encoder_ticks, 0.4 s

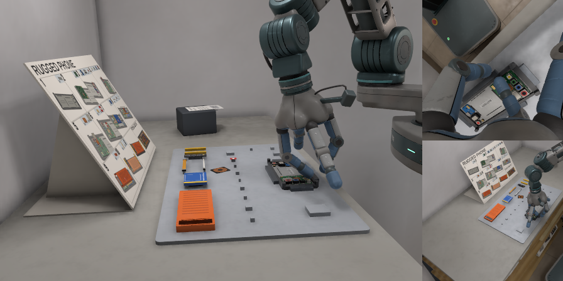R joints 43 -87 30 103 -16 57 50, 387 170 35, -24 -3 -97, 96 11 -24, 12, tips 0 -15 157, 124 0 138, 0 15 157, -124 0 138. Torso joints 536. Camera 524 933 286, 9 -97 -24, -100 -8 -4
2536,1056,2392,3218,1869,2700,2618,12,0,-15,157,124,0,138,0,15,157,-124,0,138,536

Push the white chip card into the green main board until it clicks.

2535,1061,2397,3216,1868,2696,2615,12,0,-16,158,124,0,138,0,16,158,-124,0,139,536
